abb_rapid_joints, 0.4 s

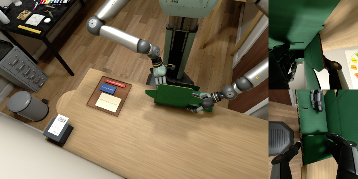R joints 62 41 -97 124 -46 -40 146, 401 -25 900, 29 40 -87, 95 2 32, 71, tips 0 -45 145, 23 44 146, 0 43 146, -23 48 146. L joints 59 58 -110 97 2 13 -47, 504 139 863, 34 -77 -54, 94 30 16, 51, tips 0 6 141, 23 -70 140, 0 -62 147, -23 -62 147. Torso joints 834. Base. Camera 915 12 1774, -43 -22 -88, -29 95 -9
T_ROB_R: MoveAbsJ [62.3,40.8,-96.9,124.0,-45.9,-40.3,146.2], vmax, fine, tool0;
T_ROB_R: g_MoveTo 70.5;
T_ROB_R: Set_thumb [0.0,-44.9,145.1];
T_ROB_R: Set_index [23.0,44.3,146.4];
T_ROB_R: Set_middle [0.0,43.4,146.2];
T_ROB_R: Set_ring [-23.0,48.3,145.9];
T_ROB_L: MoveAbsJ [59.5,57.6,-109.9,97.2,1.6,13.4,-46.6], vmax, fine, tool0;
T_ROB_L: g_MoveTo 50.7;
T_ROB_L: Set_thumb [0.0,6.2,141.4];
T_ROB_L: Set_index [23.0,-69.8,140.3];
T_ROB_L: Set_middle [0.0,-62.3,147.0];
T_ROB_L: Set_ring [-23.0,-62.4,147.0];
Set_torso [834.5];
Set_base [0.0,0.0,0.0];

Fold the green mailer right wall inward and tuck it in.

T_ROB_R: MoveAbsJ [64.7,36.7,-94.9,117.0,-54.7,-27.0,154.6], vmax, fine, tool0;
T_ROB_R: g_MoveTo 72.1;
T_ROB_R: Set_thumb [0.0,-45.7,145.1];
T_ROB_R: Set_index [23.0,43.4,146.6];
T_ROB_R: Set_middle [0.0,43.5,145.9];
T_ROB_R: Set_ring [-23.0,39.4,147.2];
T_ROB_L: MoveAbsJ [58.5,57.6,-110.4,97.3,3.1,12.0,-48.9], vmax, fine, tool0;
T_ROB_L: g_MoveTo 47.0;
T_ROB_L: Set_thumb [0.0,1.6,137.9];
T_ROB_L: Set_index [23.0,-69.8,141.5];
T_ROB_L: Set_middle [0.0,-62.5,146.9];
T_ROB_L: Set_ring [-23.0,-61.7,146.5];
Set_torso [833.1];
Set_base [0.0,0.1,0.0];
